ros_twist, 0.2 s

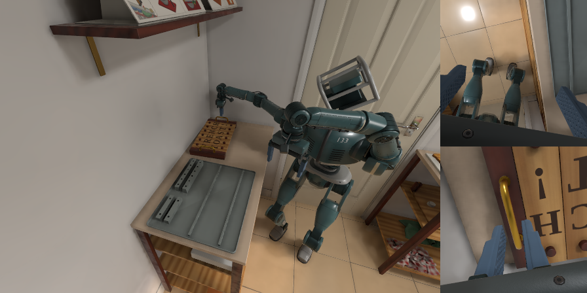R 1 -803 108, 0 0 -100, 87 50 0, 21. L 480 -35 359, 0 0 -100, 0 -100 0, 110. Base. Camera 1024 170 854, -57 -55 -60, -69 72 -1

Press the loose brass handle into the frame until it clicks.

right_twist: {linear: {x: 0.040, y: 0.041, z: 0.119}, angular: {x: 0.00, y: 0.01, z: 0.68}}
right_gripper: {position: 0.056}
left_twist: {linear: {x: 0.000, y: 0.000, z: 0.000}, angular: {x: 0.00, y: 0.00, z: 0.00}}
left_gripper: {position: 0.110}
cmd_vel: {linear: {x: 0.000, y: 0.000}, angular: {z: 0.00}}
